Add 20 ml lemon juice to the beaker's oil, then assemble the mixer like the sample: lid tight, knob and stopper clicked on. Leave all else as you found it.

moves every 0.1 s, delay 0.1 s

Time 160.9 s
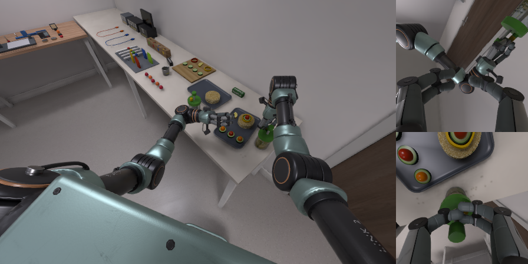C553 R583643364513599500587489548000t500494626i512501629m488501628e563591286 L538617355591475467542548577022t500520630i512481631m488481630e459619299 E520553

Rt500511492i500490493
R500503498t500510494m500491495
R500506498
R500508497
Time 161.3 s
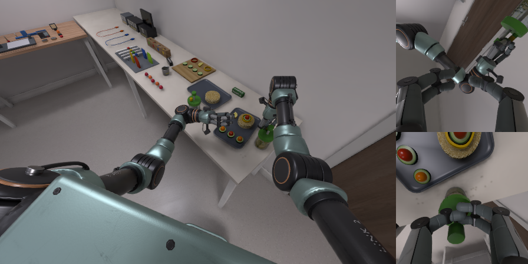C553 R583643364513599500587489548000t500497624i512500627m488499626e563591286 L538617355591475467542548577022t500520630i512481631m488481630e459619299 E520553

R500511497
R500513497
R500516497i500491494
R500519497
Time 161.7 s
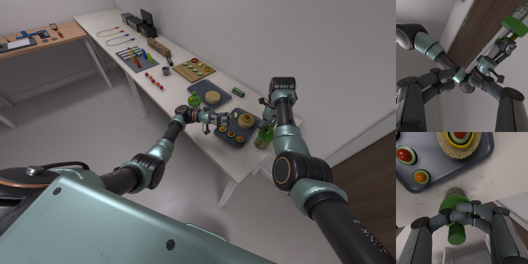C553 R584644365513599501587488548000t500498624i512499627m488499626e564591287 L538617355591475467542548577022t500520630i512481631m488481630e460619300 E520553

R501520497i500491495m500491497
R501520497
hold
R501520496
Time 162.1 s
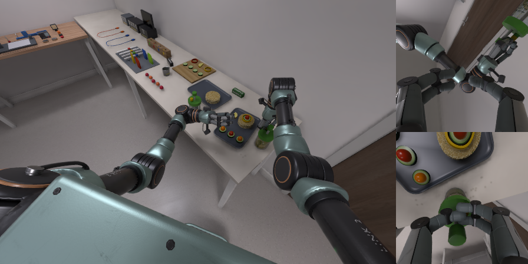C553 R584644366514599501587487548000t500498623i512499626m488500625e564591288 L538616356591475467542548577022t500520630i512481631m488481630e460619302 E520553

hold
hold
hold
R501503499t500506498i500494497m500494499
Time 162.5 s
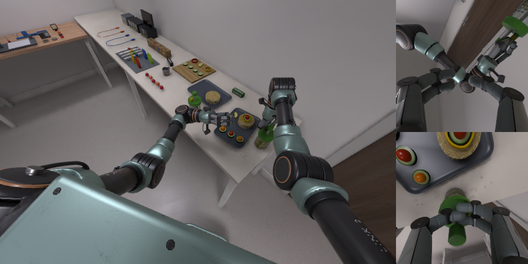C553 R584644366514599501587487548000t500498623i512499626m488500625e564591288 L538616356591475467542548577022t500520630i512481631m488481630e460619302 E520553

R501504498t500494504i500508502m500508504
R501498498t500480505i500523503m500518504
R499489497t500477506i500528504m500523505
R499474501t500475504m500520504
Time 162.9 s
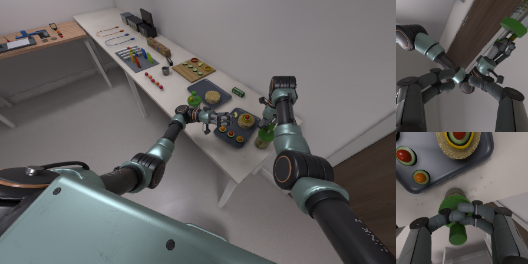C553 R583643364513599500587489548004t500489626i512510628m488509628e563590286 L538617355591475467542549577022t500520630i512481631m488481630e459619299 E520553

R499463505t500484502m500516502
R499458507t500493501m500509501
R499461507t500499501m500505500
R500468506
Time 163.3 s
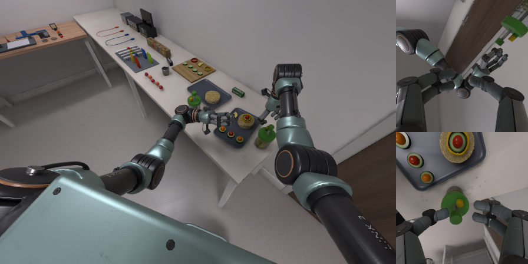C553 R583629367513599500587489548041t500469629i512528631m488527631e564583290 L538616355591475467542548577022t500520630i512481631m488481630e459619299 E520553

R500478503
R500489500t500501500
hold
hold
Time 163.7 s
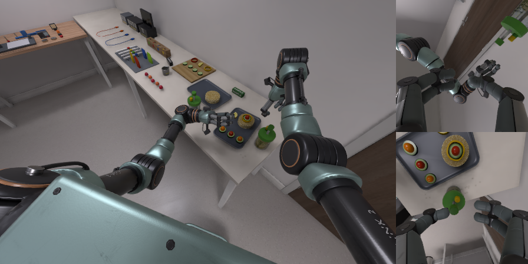C553 R583621369513599500587489548040t500471630i512528631m488528631e564578291 L537617355591475467542548577022t500520630i512481631m488481630e459619299 E520553

hold
hold
hold
hold
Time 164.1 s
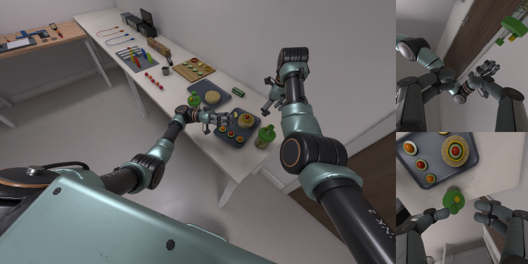C553 R583621369513599500587489548040t500471630i512528631m488528631e564578291 L537617355591475467542548577022t500520630i512481631m488481630e459619299 E520553

hold
hold
hold
hold
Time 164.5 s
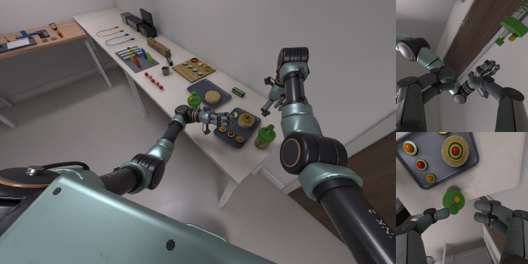C553 R583621369513599500587489548040t500471630i512528631m488528631e564578291 L537617355591475467542548577022t500520630i512481631m488481630e459619299 E520553

hold
hold
hold
hold
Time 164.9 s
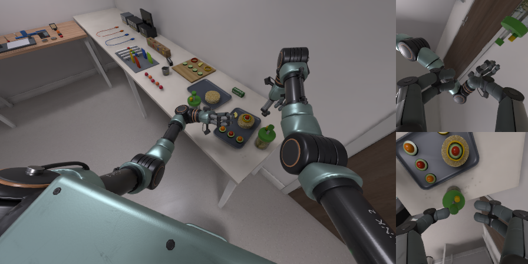C553 R583621369513599500587489548040t500471630i512528631m488528631e564578291 L537617355591475467542548577022t500520630i512481631m488481630e459619299 E520553

hold
hold
hold
hold
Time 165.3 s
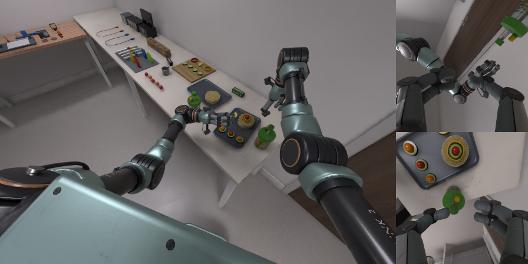C553 R583621369513599500587489548040t500471630i512528631m488528631e564578291 L537617355591475467542548577022t500520630i512481631m488481630e459619299 E520553

hold
hold
hold
hold
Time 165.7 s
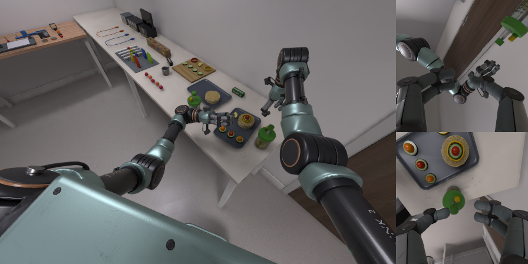C553 R583621369513599500587489548040t500471630i512528631m488528631e564578291 L537617355591475467542548577022t500520630i512481631m488481630e459619299 E520553

hold
hold
hold
hold
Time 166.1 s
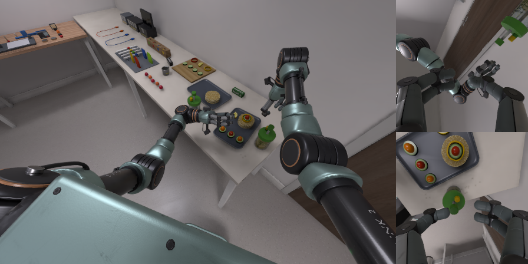C553 R583621369513599500587489548040t500471630i512528631m488528631e564578291 L537617355591475467542548577022t500520630i512481631m488481630e459619299 E520553

hold
hold
hold
hold
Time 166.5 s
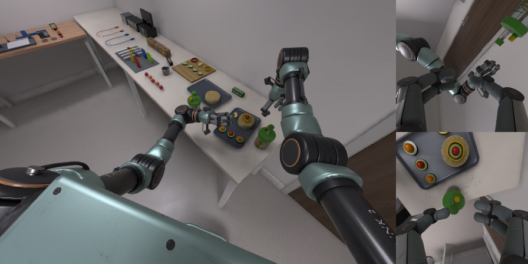C553 R583621369513599500587489548040t500471630i512528631m488528631e564578291 L537617355591475467542548577022t500520630i512481631m488481630e459619299 E520553

hold
hold
hold
hold
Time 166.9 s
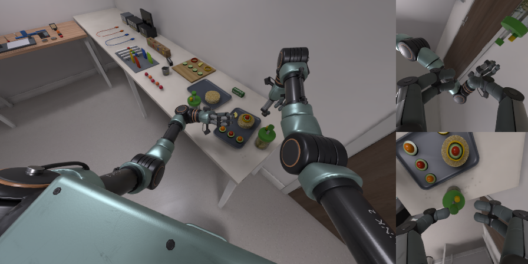C553 R583621369513599500587489548040t500471630i512528631m488528631e564578291 L537617355591475467542548577022t500520630i512481631m488481630e459619299 E520553

hold
hold
hold
hold
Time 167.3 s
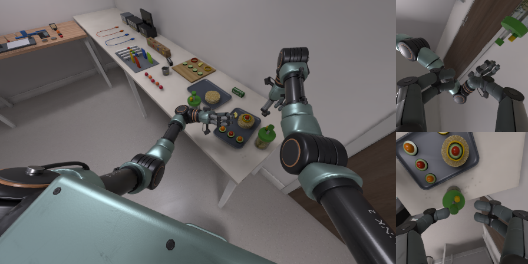C553 R583621369513599500587489548040t500471630i512528631m488528631e564578291 L537617355591475467542548577022t500520630i512481631m488481630e459619299 E520553

hold
hold
hold
hold
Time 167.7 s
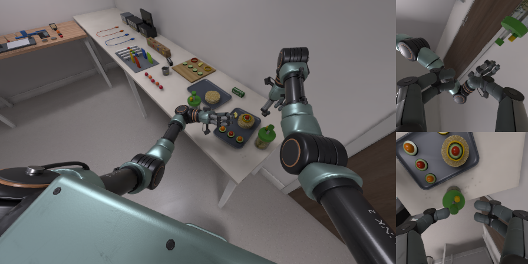C553 R583621369513599500587489548040t500471630i512528631m488528631e564578291 L537617355591475467542548577022t500520630i512481631m488481630e459619299 E520553

done
